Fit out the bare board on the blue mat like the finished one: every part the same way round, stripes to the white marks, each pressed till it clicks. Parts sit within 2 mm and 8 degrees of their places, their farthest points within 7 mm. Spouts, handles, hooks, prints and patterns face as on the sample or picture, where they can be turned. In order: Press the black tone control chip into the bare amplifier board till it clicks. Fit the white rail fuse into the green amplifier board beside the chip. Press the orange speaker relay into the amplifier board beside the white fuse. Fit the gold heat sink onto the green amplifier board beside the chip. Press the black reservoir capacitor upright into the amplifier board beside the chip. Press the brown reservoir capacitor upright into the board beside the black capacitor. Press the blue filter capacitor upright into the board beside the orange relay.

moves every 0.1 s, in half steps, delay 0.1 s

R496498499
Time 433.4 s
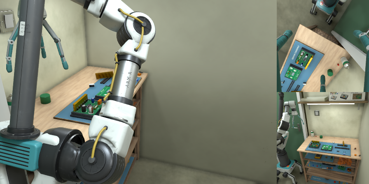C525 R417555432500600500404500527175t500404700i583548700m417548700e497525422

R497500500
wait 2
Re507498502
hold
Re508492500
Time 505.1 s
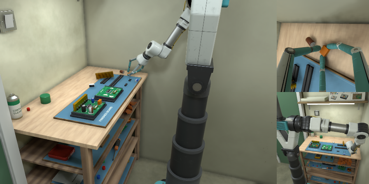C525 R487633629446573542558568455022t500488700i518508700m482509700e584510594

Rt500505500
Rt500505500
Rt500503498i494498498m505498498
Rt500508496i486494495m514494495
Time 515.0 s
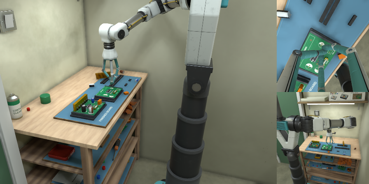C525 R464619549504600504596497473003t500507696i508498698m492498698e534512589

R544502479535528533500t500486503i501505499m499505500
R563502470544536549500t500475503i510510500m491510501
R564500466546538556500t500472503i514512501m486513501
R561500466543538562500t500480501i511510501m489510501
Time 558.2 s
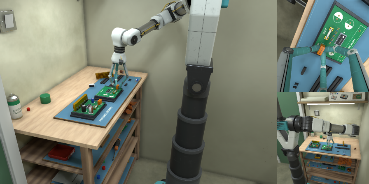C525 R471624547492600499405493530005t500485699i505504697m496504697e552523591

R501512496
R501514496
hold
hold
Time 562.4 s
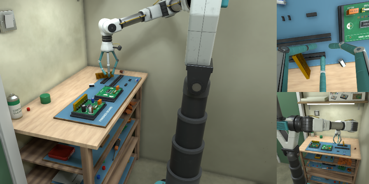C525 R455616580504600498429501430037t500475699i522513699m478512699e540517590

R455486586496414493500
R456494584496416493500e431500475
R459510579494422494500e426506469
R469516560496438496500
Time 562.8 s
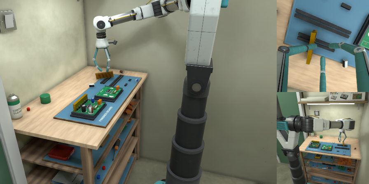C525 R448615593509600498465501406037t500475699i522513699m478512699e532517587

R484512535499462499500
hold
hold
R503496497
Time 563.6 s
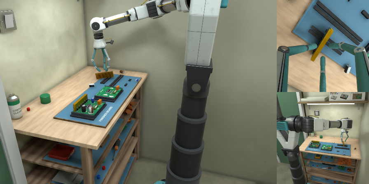C525 R445618600510599498486500401037t500475699i522513699m478512699e525518584

R509528497
R506536497
R503532497
R501522496
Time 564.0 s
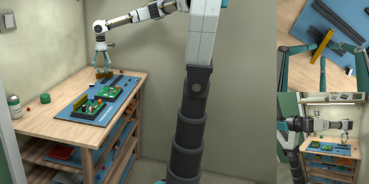C525 R445624600507600497485498401037t500475699i522513699m478512699e527521584

R501510496
hold
hold
hold
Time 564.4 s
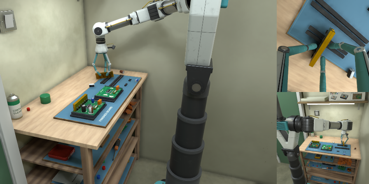C525 R445625600507600497485498401037t500475699i522513699m478512699e527522584

hold
R500496497t500504500i496498500m504498500
hold
Rt500504500i496498500
Rt500504500i496498500m504498500
R501496499t500504500i496498500
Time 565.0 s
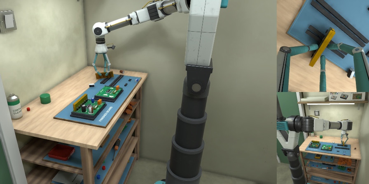C525 R445625600507600497485498401029t500479699i518511699m482511699e526522584

Rt500504500i496498500m504498500
Rt500504500i496497500m503498500
Rt500504500i496497500m503498500
Rt500499500i496497500m504498500
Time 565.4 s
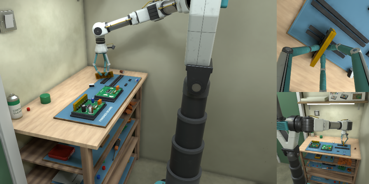C525 R445625600507600497485498401020t500483699i513508699m486508699e526522584

Rt500499500i501500500m504497500
Rm504497500
Rm504497500
Rm500499500
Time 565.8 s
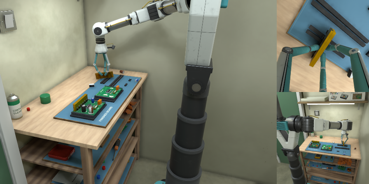C525 R445625600507600497485498401017t500482700i512507700m490507700e526522584

Rt500508498i490494497m508495497
Rt500516494i481489492m516490492
Rt500521492i477486489m523486488
Ri485488492m517485490
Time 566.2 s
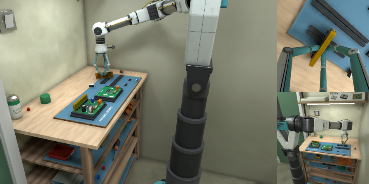C525 R445625600507600497485498401009t500484699i506505698m495506698e526522584

Rt500520493i486487493m516484491
Rt500519493
R503488497i486486493m515483491
R503480497
R501470496
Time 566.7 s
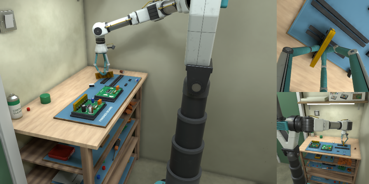C525 R445625600507600497485498401007t500485699i505505697m496505697e526522584

R501464496i487486493m514482491
R499460496
R500462497i488485493m514481491
R503472497
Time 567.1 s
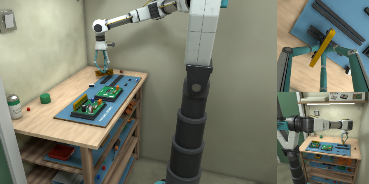C525 R445620600507600497485498401007t500484699i505505697m496505697e528520585

Ri489486494m513482492
hold
Rm512482492
R500496497
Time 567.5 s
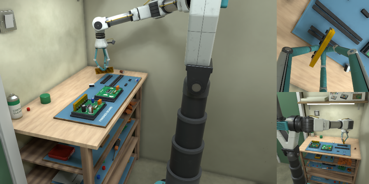C525 R445617600507600497485498401006t500483699i505504697m496504698e528519585

hold
R502494487503508500500t500534486i478480487m523475484
R502488467503524500500t500541480i470475480m531470477
R505484442506544500500t500542479i470474479m532469475e508492506
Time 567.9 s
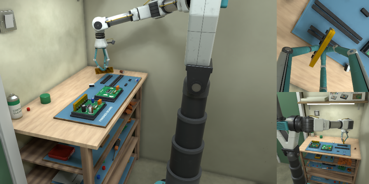C525 R445617599507600497482499402006t500484699i505504697m496504698e528519585

R506484419508562500500t500538482
R507488407511574500500
R506492402511578500500
R506492400511580500500i471474480m531468476
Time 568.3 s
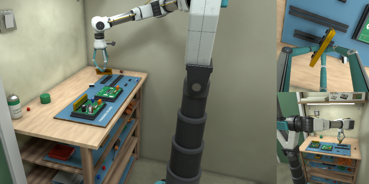C525 R446615586506600500448503414005t500484698i504504697m497504697e531517587

R506492400510582502500
R504492398510582502500i472474481e489506494
R506492400511582503500
R506490400510582504500
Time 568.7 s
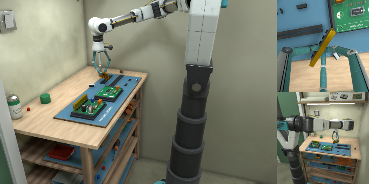C525 R447614570506600504415507448005t500484698i504504697m497504697e530519586

R506492400510582504500i473474481m530467476
R506492400508582506500
R506494400510582507500
R504500410510574507500t500539482i474474482m529467476
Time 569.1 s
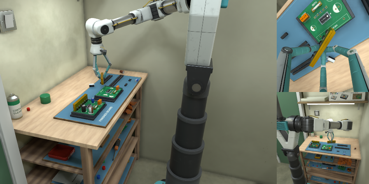C525 R448613553506600507400506494005t500484698i505504697m497504697e526521584

R505514428507558504500e476520481
R504524452506540503500
R503528475i475474483m528466477
R503524489
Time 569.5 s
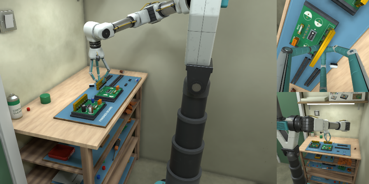C525 R448616542506599510404503527005t500484698i505504697m497504697e522525580

hold
hold
Ri477474483m527465477
hold
hold
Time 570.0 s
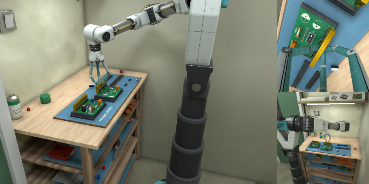C525 R448619541506599510404503529005t500484698i505503697m497503697e521527579

R503500497503500506500
R503504497506498509500i477473484m527466477
hold
R501500496
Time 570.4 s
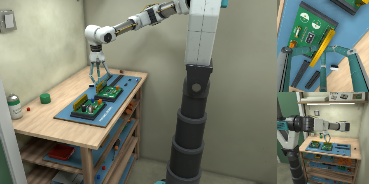C525 R448620541503599512404499528005t500484698i505503697m497503697e522527580

R501498496501500501500
Ri478473484
hold
hold
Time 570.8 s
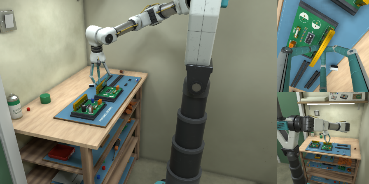C525 R448620541502599513404498528005t500483698i505503697m497503697e522527580

Ri479472484m526467478
R501498499501502501500
R503500497
R503502497500502503500
R503504497
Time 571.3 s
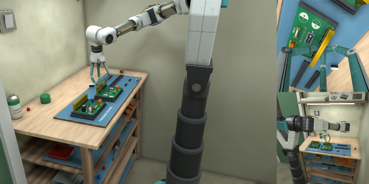C525 R448620541501599513404497529005t500483698i505503697m497503697e523528580

R501504499i480471484
R500506497
R501506496
R501508496
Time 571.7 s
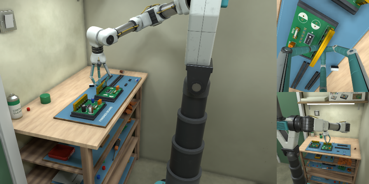C525 R448621541501599513404497529005t500483698i505503697m497503697e523528580

R503506497
R504508496
hold
hold
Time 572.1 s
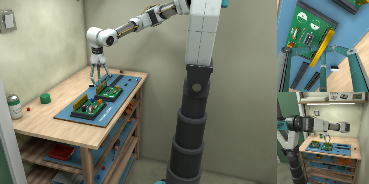C525 R448622541500599513404496529005t500483698i505503697m497503697e523529580

hold
R503510497
R503512497
R504516496
R506520497
R506524497
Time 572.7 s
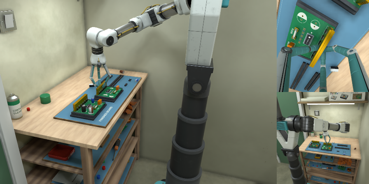C525 R448622541500599513404496529005t500483698i505502697m497503697e523529580

R506528497t500539483i462478475m538477474
R506530497
R506532497
Ri463477476
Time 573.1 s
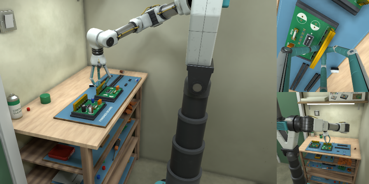C525 R448623541500599513404496529005t500485697i504504696m498504697e523529579

hold
hold
R504516499t500528489i471482483m529481482
R504512499t500510497i490493495m511493495
R504510499t500499500i500500501m500500501
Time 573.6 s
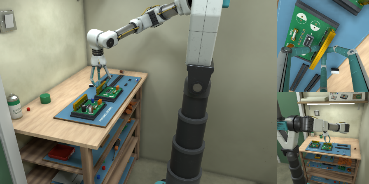C525 R449624541500599513404497529005t500485697i504504696m497505697e523530579

R504508499t500498500i501500500m499500500
R503502497t500498500i501500500m499500500
R503496497t500498500i501500499m499500499
R503486497t500494501i506503500m493502500
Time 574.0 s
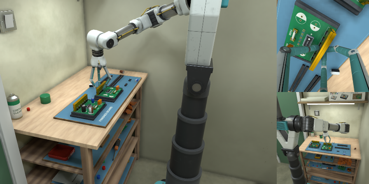C525 R449625541501599513404497529011t500482697i506506697m495507698e523530579

R503476497t500486502i516507501m482507501
R503464497t500488502i517507502m479508501
R503458497t500495501i510504502m488505501
R500468497t500502500m497501500
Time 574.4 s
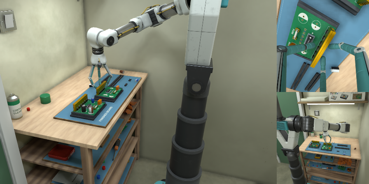C525 R449621541500599513404497529043t500469699i522513699m477514699e524529580

R500482497t500504500e499486504
Rt500503500m501499500
Rm501499501
hold
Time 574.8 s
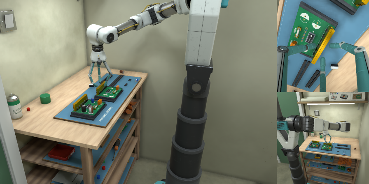C525 R449618541501599513404497529041t500473699i523513700m476514699e523527581

hold
R501486499i499499500m501499500
R499476501501498499500t500505499i493496498m507496498
R490472518499488496500t500502500i498499500m502499500
R480480534496480493500t500503500i495497499m505497499
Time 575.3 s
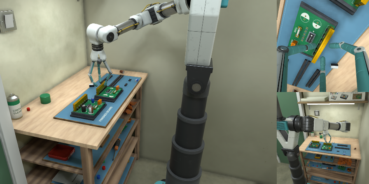C525 R449617541501599513404497529037t500474699i521512699m479512699e523526581

R471488550493472490500t500500501i502501501m498501501
R465494559493466487500
R462496562490464487500
R461500563490462487500m499501500
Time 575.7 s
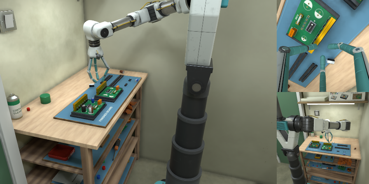C525 R444615549505599510401503515033t500476700i519511699m480511699e522523581

R462510564490464487500
R462522564490464490500
R465546556490466490500
R471564548492470491500
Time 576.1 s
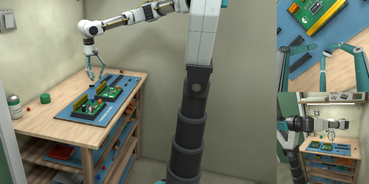C525 R438617560511599505401511492035t500476700i520512699m479512699e517523578

R483554531
hold
hold
hold
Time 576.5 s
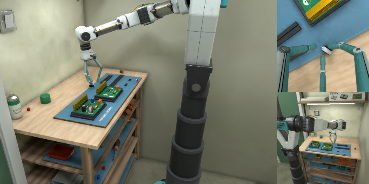C525 R434626566515599503403515479035t500476700i520512699m479512699e512527573

hold
hold
R503506497500504500500
R504514499500506500500
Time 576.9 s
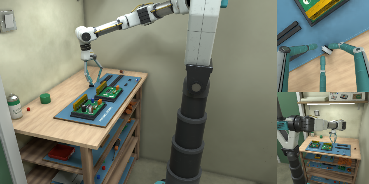C525 R434626566514599503403515479035t500476700i520512699m479512699e512527573

R503520497500506500500
R501520499e496506493
R503516497
R503512497
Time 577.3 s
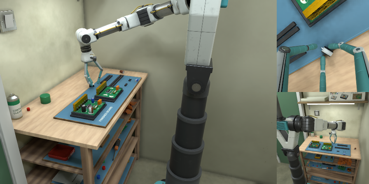C525 R434629566514599503403515482035t500476700i520512699m479512699e511528572

R501506496
hold
hold
hold
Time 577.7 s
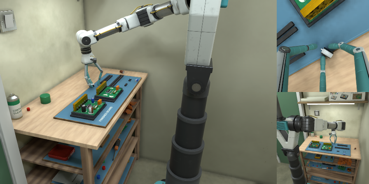C525 R434631566514599503403515482035t500476700i520512699m479512699e511528572

Rt500503500i498499500m502499500
Rt500509500i493496500m507496500
R501498499t500502499i497498499m503498499
Rt500506498i492495498m508495498
Rt500504500i497499500m503498500
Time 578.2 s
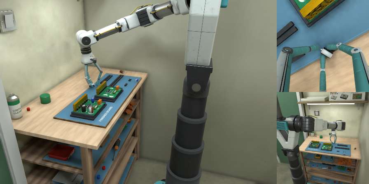C525 R434631566514599503403515482025t500482699i516509699m484509699e511528572

Rt500503501i501501501m499501501
Rt500498501
Rt500501499i495498498m505498498
Rt500507497i488493496m512493496
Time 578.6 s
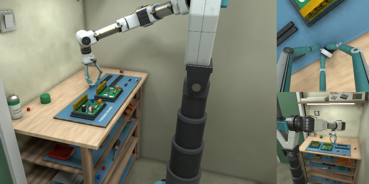C525 R434631566514599503403515482022t500484699i516509699m484509699e511528572

Rt500511496i484491494m516491494
Rt500509497i485493495m515493495
Ri483493494m514497496
R503496497t500505499i484493495m514499497
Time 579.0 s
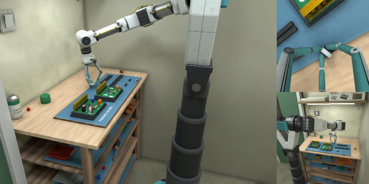C525 R434631566514599503403515482015t500489697i515507699m487504698e511528572

R501490496m514499496
R501482496
R501476496
R503472497
